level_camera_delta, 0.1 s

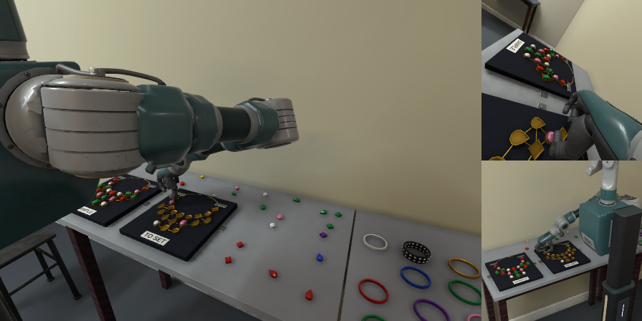R -270 450 758, -6 100 3, -69 -7 72, 21, tips 18 20 109, 17 70 108, 7 43 74, -10 41 66, -21 39 59. Base. Camera 491, -1 39 92, 100 3 0

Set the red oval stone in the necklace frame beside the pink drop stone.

R503498521497528502498t499503498i500500500m500501499r500500499l500500499 B500500500
